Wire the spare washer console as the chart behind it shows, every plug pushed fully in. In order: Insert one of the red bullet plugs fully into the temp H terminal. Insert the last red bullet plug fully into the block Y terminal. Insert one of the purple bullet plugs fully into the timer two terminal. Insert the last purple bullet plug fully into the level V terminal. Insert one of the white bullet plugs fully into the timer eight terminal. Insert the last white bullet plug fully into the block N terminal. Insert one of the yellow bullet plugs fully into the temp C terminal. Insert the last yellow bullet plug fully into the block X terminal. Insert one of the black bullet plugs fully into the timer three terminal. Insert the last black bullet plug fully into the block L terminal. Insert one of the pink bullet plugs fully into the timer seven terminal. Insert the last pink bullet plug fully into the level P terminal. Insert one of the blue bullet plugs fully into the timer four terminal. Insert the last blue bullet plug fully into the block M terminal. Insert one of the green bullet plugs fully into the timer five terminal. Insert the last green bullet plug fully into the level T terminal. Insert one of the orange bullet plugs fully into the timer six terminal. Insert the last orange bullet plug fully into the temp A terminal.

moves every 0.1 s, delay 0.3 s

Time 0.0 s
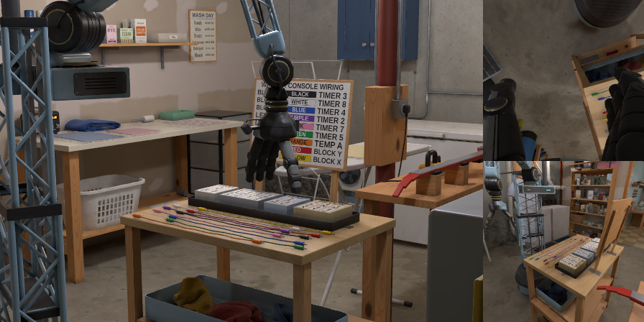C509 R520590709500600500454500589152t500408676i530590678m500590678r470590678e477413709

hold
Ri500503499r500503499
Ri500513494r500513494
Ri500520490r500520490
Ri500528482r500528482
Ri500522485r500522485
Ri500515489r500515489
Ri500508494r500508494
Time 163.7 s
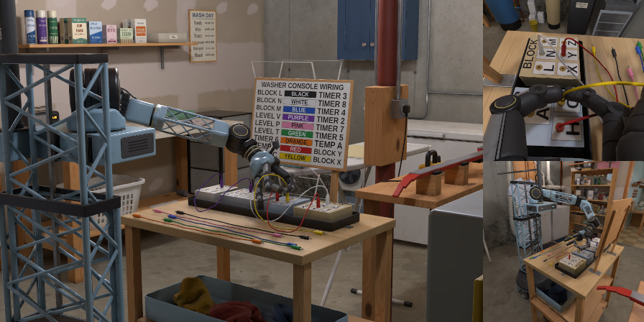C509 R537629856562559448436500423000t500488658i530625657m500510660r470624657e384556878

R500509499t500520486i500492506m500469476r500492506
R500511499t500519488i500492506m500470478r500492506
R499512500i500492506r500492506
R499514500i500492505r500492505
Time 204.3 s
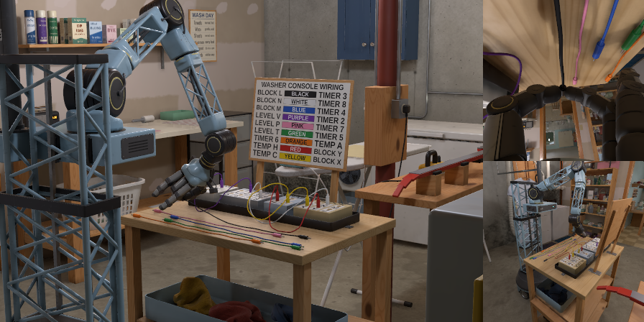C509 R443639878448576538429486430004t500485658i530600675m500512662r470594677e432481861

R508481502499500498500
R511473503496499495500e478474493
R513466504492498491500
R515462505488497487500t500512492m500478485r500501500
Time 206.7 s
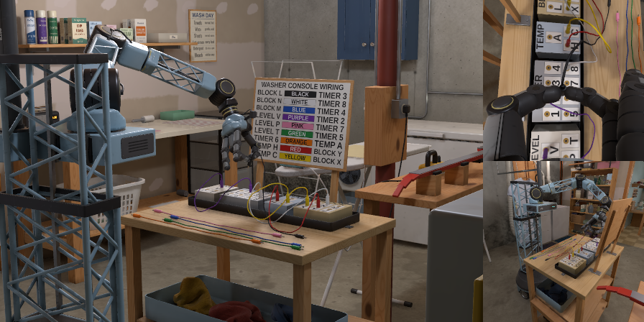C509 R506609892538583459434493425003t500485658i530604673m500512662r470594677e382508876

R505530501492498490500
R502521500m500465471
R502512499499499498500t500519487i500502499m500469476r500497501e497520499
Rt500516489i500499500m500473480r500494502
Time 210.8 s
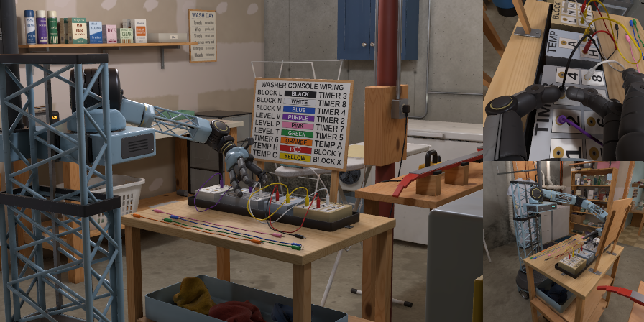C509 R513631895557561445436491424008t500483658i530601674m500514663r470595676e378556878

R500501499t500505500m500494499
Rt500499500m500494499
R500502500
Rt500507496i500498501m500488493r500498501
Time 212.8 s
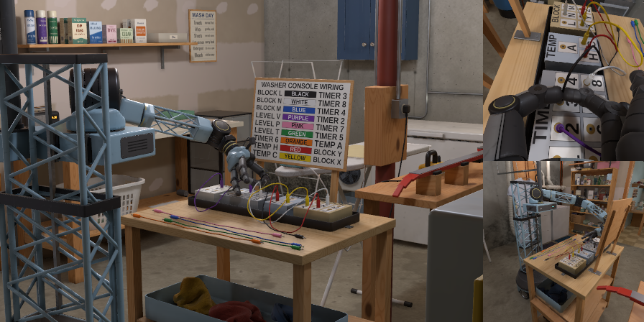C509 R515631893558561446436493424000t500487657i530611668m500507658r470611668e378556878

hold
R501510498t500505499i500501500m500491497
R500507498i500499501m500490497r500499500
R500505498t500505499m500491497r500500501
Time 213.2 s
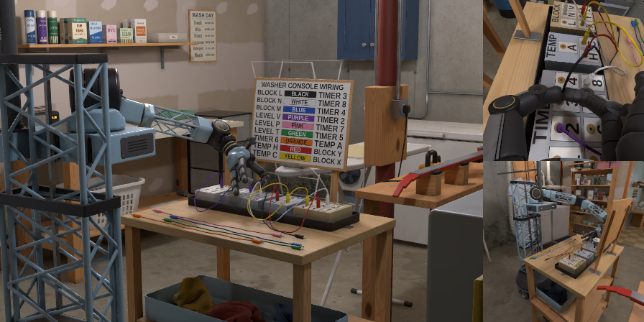C509 R515631893558561446436493424000t500487656i530616664m500507658r470615665e378556878

R501502498t500501500i500501498m500498499r500503498
R501501498t500494501i500507494m500508501r500507495
R501500498t500490501i500509492m500513501r500507494
R500498499t500490501m500514501r500505496
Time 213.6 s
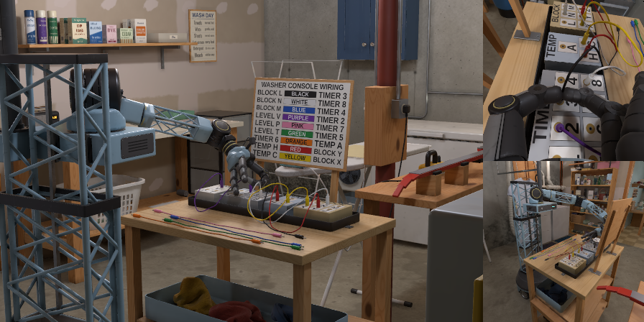C509 R515631893558561445436492424000t500487657i530615665m500507659r470616664e378556878

R496493503m500509501r500505496
R491488507t500497500m500504500r500503497
R487480507
R488472500m500499500
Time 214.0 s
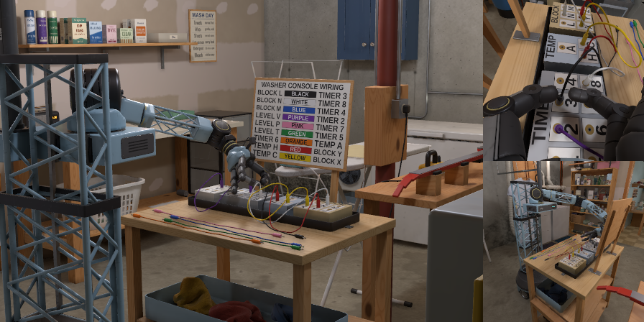C509 R515630893558561445436492424017t500479658i530623658m500519660r470622659e378556878

R496467483r500504497
R504467466
R511474454501501502500r500502498
R513481450502501503500t500501500
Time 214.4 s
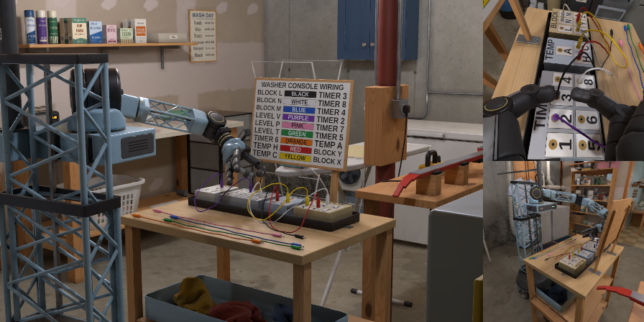C509 R510622894558561445436492424021t500477658i530624657m500521660r470622660e373551877

R515489447503501504500
R515495446503501505500
R515500446504501505500
R515503446504501505500e521465502
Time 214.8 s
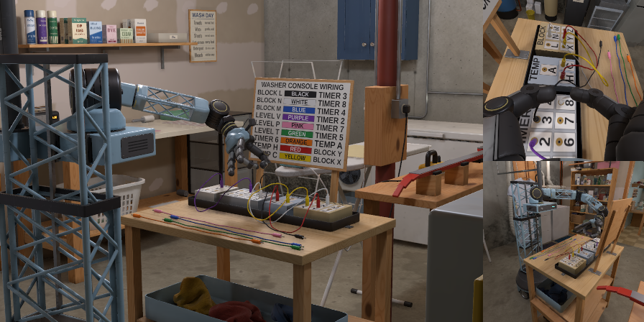C509 R514612876556563446436492424020t500477658i530624657m500520660r470625657e369541877

R515504446504501505500e525462501
R515504446504501506500e532464501
R515505446504501506500e537463499
R515505447504501505500e541461497
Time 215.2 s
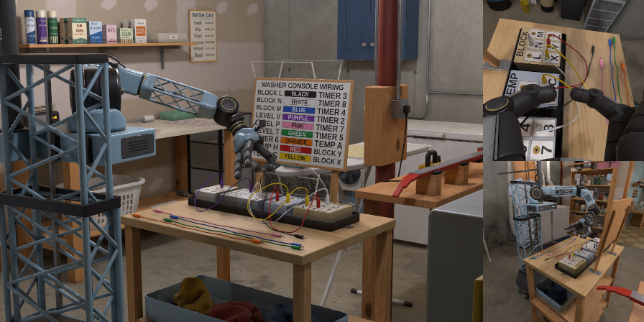C509 R519612857551569449436492424019t500477658i530624657m500520660r470625657e375528878

R514508446504501505500e547461494
R515509447504501505500e553460491
R514514449505501506500e559464488
R514519451505501506500e562468485
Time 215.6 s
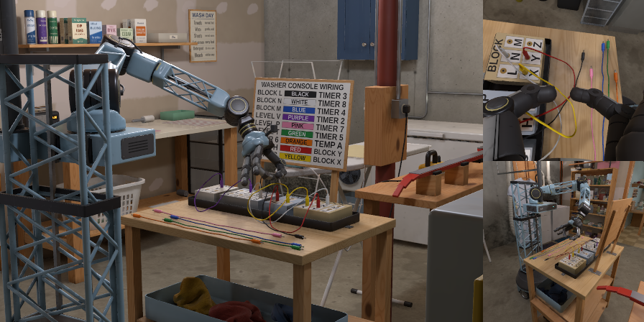C509 R526615833545576454436491424019t500477658i530624657m500520660r470625657e389513878

R512525456504501505500e564473482
R510528462504500505500e564477479
R508526471504500505500e556483479
R506521478e544488482
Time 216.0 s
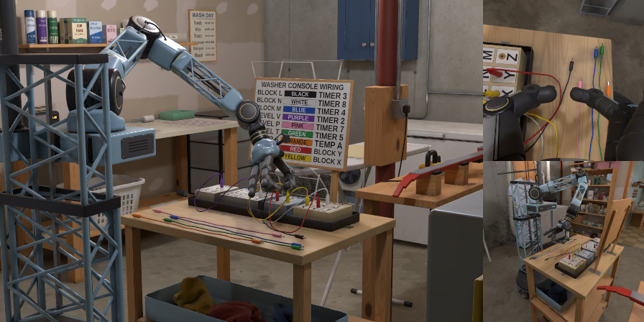C509 R531621813538582458436491424019t500477658i530624657m500520660r470625657e412498873

R504514486502501502500e528494488
R502509492501500501500e516498494
Re506500498
hold
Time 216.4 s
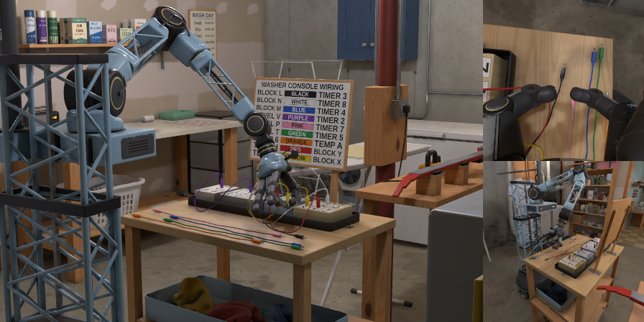C509 R534631802534586461436491424019t500477658i530624657m500520660r470625657e434491865

hold
R503505498497500497500
R505512495493500493500
R506517494490499491500e476555526
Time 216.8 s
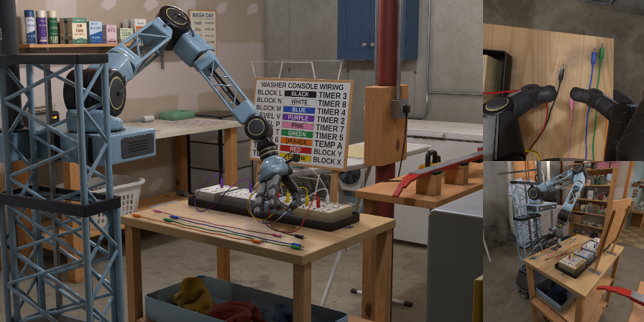C509 R534633801533586462436491424019t500477658i530624657m500520660r470625657e438491864

R507517495489499490500e470562526
R508517494489499490500e468567523
R507517495490500490500e467570519
R506516496490499490500e467570514
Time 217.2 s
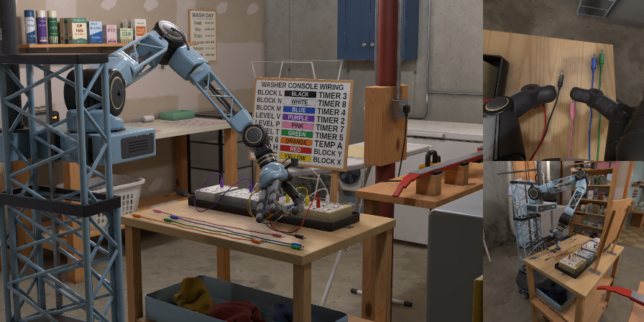C509 R536637799540579454435489424019t500477658i530624657m500520660r470625657e433503870

R505516496490499491500
R505520495491499491500e467571505
R505520497493499492500e473564500
R503519497e485546497
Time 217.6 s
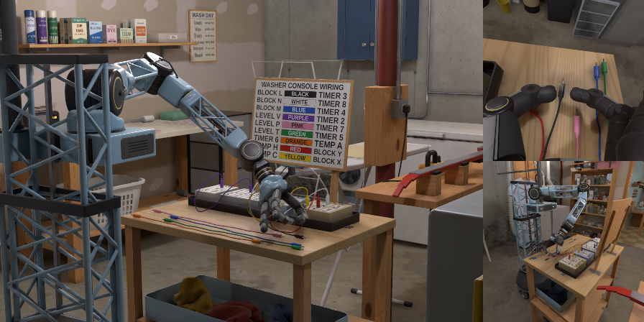C509 R539643796550566444434487426019t500477658i530624657m500520660r470625657e421529878

R501514499498500499500t500502500m500498500e491526498
R500508500t500505500m500495500e499512498
R500506500e501505499
Rt500504500m500495500
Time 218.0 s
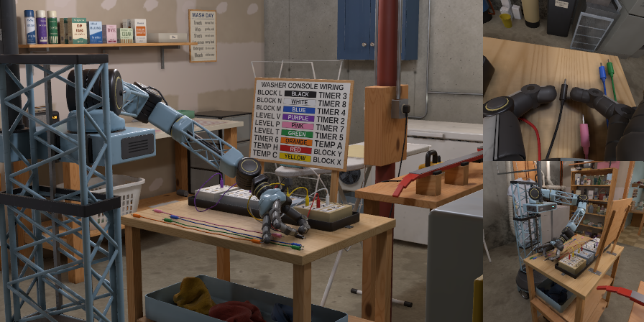C509 R541651795555557439434486426019t500477658i530624657m500520660r470625657e410554878

R499504499t500504500m500495500
Rt500504500m500495500
Rt500504500m500495500
Rt500504500m500495500
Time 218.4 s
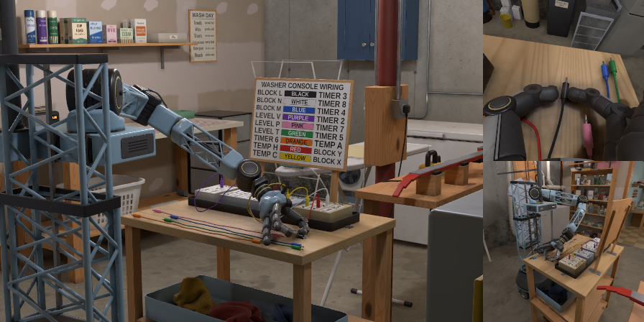C509 R541652795556557439434487426011t500481658i530624657m500515660r470625656e410556878

Rt500501499m500498499
Rt500510494i500497503m500484490r500495505
Rt500518488i500495505m500472479r500493506
Rt500523485i500493506m500466472
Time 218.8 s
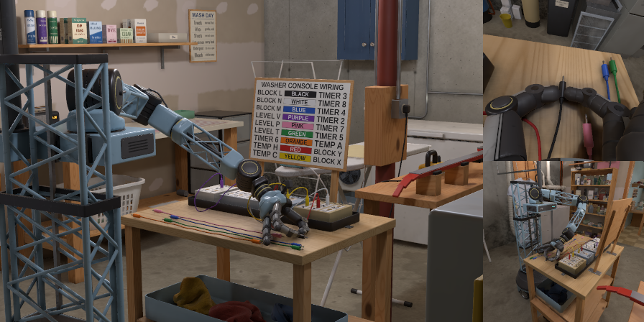C509 R541652795556557440434487426005t500483658i530624657m500511661r470625656e410556878

Ri500492506r500493506
R500502499i500492506r500493506
R500499499t500523484i500492506m500465471r500493506
R499494499i500492505r500492506
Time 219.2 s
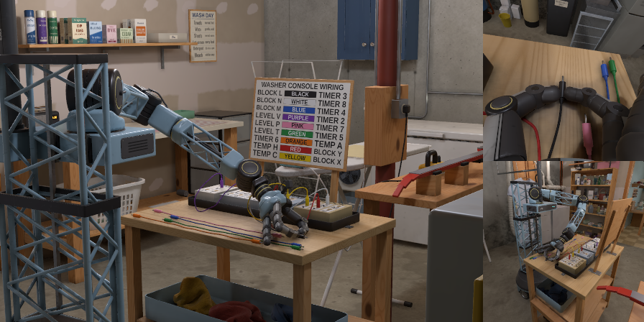C509 R541652795555557439434486427004t500483658i530619662m500511661r470624658e410556878

R499487499t500523484i500492505r500492506
R499478500i500492505r500492506
R499473501t500522485i500492505m500467473r500492505
R499474502t500519488i500492505m500470479r500492505
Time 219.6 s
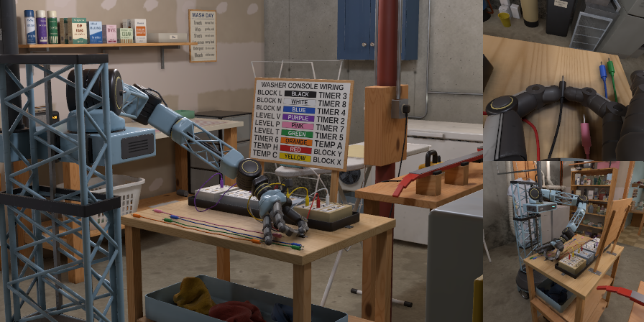C509 R541651795555557439434485427004t500484658i530611668m500511661r470619662e410556878

R499481502t500516490i500491504m500475483r500492505
R499489500t500512493i500492504m500480487r500492505
Ri500496502m500480487r500492505
Ri500497501r500491504
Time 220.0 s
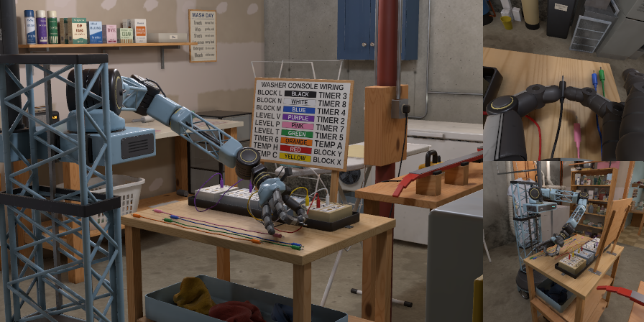C509 R540641796555557439434486426003t500484659i530600674m500511662r470608669e409548879

hold
Ri500500499r500495502
R495500500
R489499501
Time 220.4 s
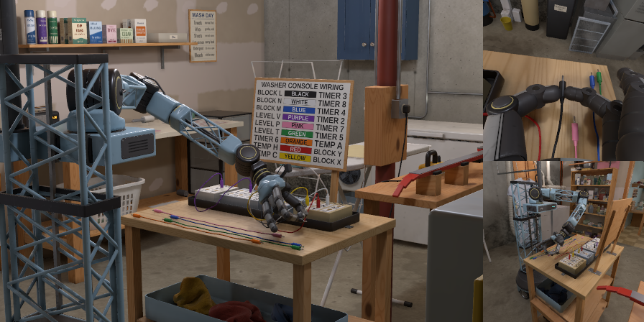C509 R540639795555557439434486427003t500484659i530593677m500511662r470598675e408546879

R478498501
R469497500
R458497500
R449496501e452491500
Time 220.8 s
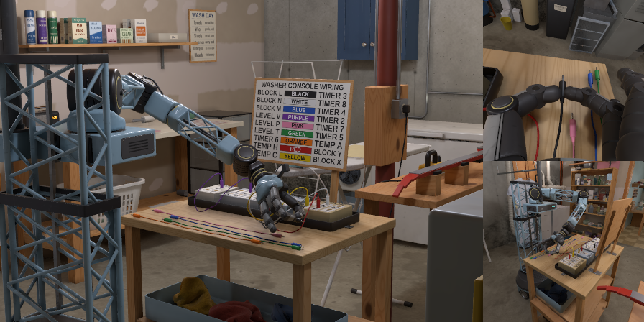C509 R537639796555557439434486426003t500484659i530594676m500511662r470595676e406546880

R444495503e444490498
R443494505t500514491m500478485e440491495
R444493508502501502500t500516490m500475482
R445491511505502504500t500518488m500471479
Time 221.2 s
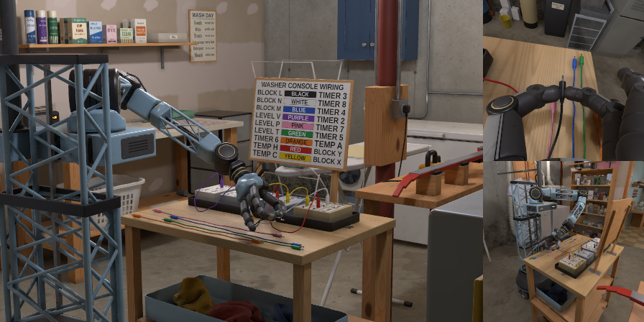C509 R520637796556557440434486426003t500484659i530594676m500511662r470595676e392542880

R447488515509504507500t500520486m500468475e467449491
R448487517511505510500t500522484m500466472e472446489
R454479520513505511500t500523483m500464470e474448486
R461470520514505512500e473453484
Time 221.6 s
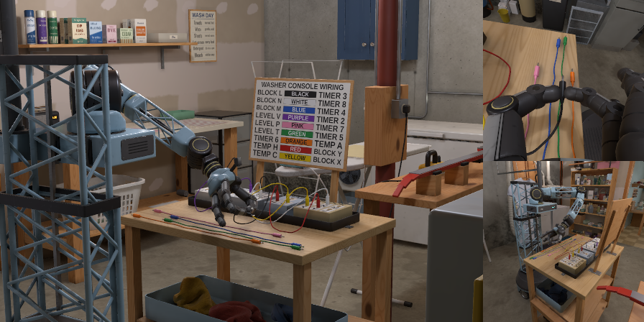C509 R498634800554561442434488426003t500484659i530594676m500511662r470595676e371533878

R477459518514506512500e483459486
R494452516514505511500e498462490
R512450515513505511500e523454494
R525453517514505511500e545445495
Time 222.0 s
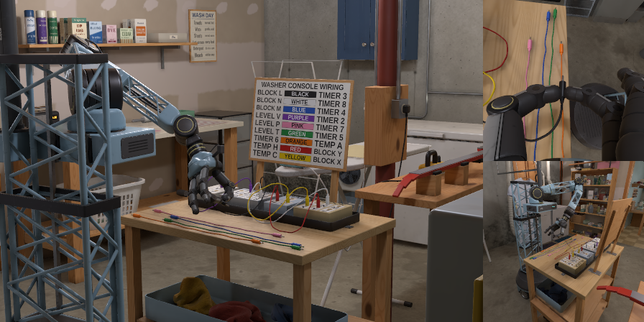C509 R479625808540578451431491429003t500484659i530594676m500511662r470595676e359513872

R536465519513505511500
R543481521513505510500
R546494522512504510500
R547500522512504510500t500521485m500467473r500499500
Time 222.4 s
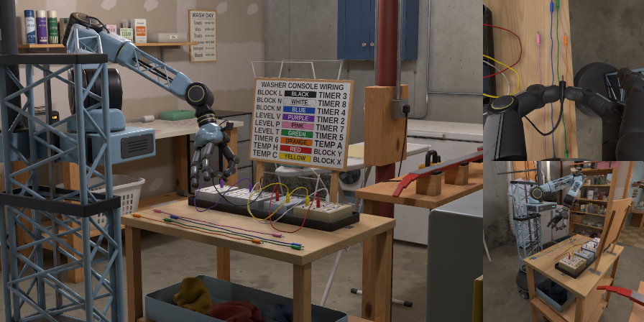C509 R484607815525590465427494432003t500484659i530594676m500511662r470595676e365495869

R547501522513504509500t500523483m500464470
R547501523513504509500e571490492
R547501523514504509500e570494489
R549502524514504510500
